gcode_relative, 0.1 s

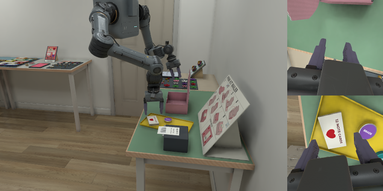R 397 -297 68, 0 2 -100, 83 55 1, 79. L 379 154 151, 35 -3 -94, -93 -15 -35, 40. Base. Camera 846 -1294 605, -42 83 -37, 89 45 -1

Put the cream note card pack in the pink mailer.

T1 G91 G1 X0.0 Y0.3 Z0.6 A-0.2 B0.4 C0.1 S78.5
